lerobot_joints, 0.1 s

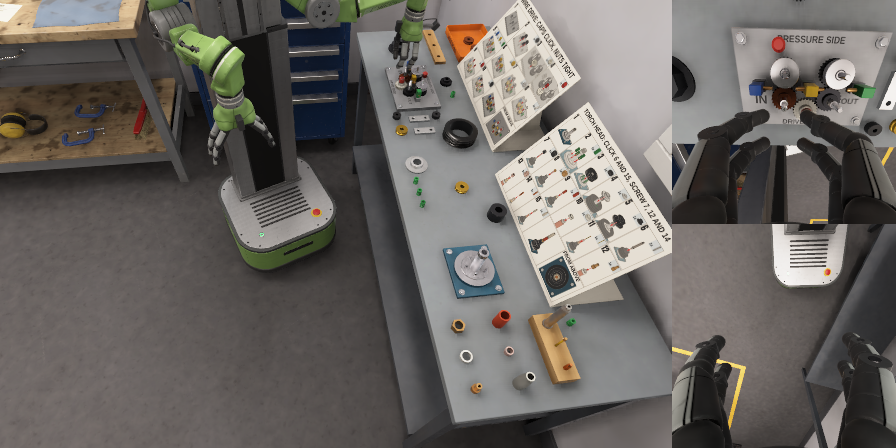R joints -8 -67 95 84 121 147 39, 330 -161 965, 0 0 -100, 0 100 0, 126, tips 18 -74 147, 18 74 147, -18 74 147, -18 -74 147. L joints 81 -59 94 65 46 -130 125, 118 467 893, -2 -7 -100, 94 -34 0, 33, tips 19 25 147, 18 -24 147, -18 -24 147, -18 24 147. Torso joints 747. Base. Camera 1103 -309 1761, -48 27 -83, 45 89 2
{"right_j1.pos": -8.0, "right_j2.pos": -66.8, "right_j3.pos": 95.0, "right_j4.pos": 83.8, "right_j5.pos": 121.0, "right_j6.pos": 146.9, "right_j7.pos": 38.8, "right_grip.pos": 100, "right_thumb_x.pos": 18.4, "right_thumb_y.pos": -73.8, "right_thumb_z.pos": 146.7, "right_index_x.pos": 18.4, "right_index_y.pos": 73.7, "right_index_z.pos": 146.7, "right_middle_x.pos": -18.4, "right_middle_y.pos": 73.7, "right_middle_z.pos": 146.7, "right_ring_x.pos": -18.4, "right_ring_y.pos": -73.7, "right_ring_z.pos": 146.7, "left_j1.pos": 81.4, "left_j2.pos": -59.0, "left_j3.pos": 93.7, "left_j4.pos": 64.7, "left_j5.pos": 46.2, "left_j6.pos": -129.8, "left_j7.pos": 125.2, "left_grip.pos": 26, "left_thumb_x.pos": 18.8, "left_thumb_y.pos": 24.9, "left_thumb_z.pos": 146.7, "left_index_x.pos": 18.4, "left_index_y.pos": -24.2, "left_index_z.pos": 146.6, "left_middle_x.pos": -18.4, "left_middle_y.pos": -24.3, "left_middle_z.pos": 146.8, "left_ring_x.pos": -18.4, "left_ring_y.pos": 24.1, "left_ring_z.pos": 146.8, "t1.pos": 747.5, "forward.pos": 0.0, "left.pos": 0.0, "turn_left.pos": 0.0}

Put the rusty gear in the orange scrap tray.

{"right_j1.pos": -8.0, "right_j2.pos": -66.8, "right_j3.pos": 95.0, "right_j4.pos": 83.8, "right_j5.pos": 121.0, "right_j6.pos": 146.9, "right_j7.pos": 38.8, "right_grip.pos": 100, "right_thumb_x.pos": 18.4, "right_thumb_y.pos": -73.8, "right_thumb_z.pos": 146.7, "right_index_x.pos": 18.4, "right_index_y.pos": 73.6, "right_index_z.pos": 146.7, "right_middle_x.pos": -18.4, "right_middle_y.pos": 73.6, "right_middle_z.pos": 146.7, "right_ring_x.pos": -18.4, "right_ring_y.pos": -73.6, "right_ring_z.pos": 146.7, "left_j1.pos": 81.4, "left_j2.pos": -58.6, "left_j3.pos": 93.0, "left_j4.pos": 64.7, "left_j5.pos": 45.7, "left_j6.pos": -129.1, "left_j7.pos": 124.7, "left_grip.pos": 26, "left_thumb_x.pos": 18.3, "left_thumb_y.pos": 24.6, "left_thumb_z.pos": 146.6, "left_index_x.pos": 18.4, "left_index_y.pos": -24.2, "left_index_z.pos": 146.9, "left_middle_x.pos": -18.4, "left_middle_y.pos": -23.9, "left_middle_z.pos": 146.8, "left_ring_x.pos": -18.4, "left_ring_y.pos": 24.4, "left_ring_z.pos": 146.9, "t1.pos": 747.4, "forward.pos": 0.1, "left.pos": 0.0, "turn_left.pos": 0.0}
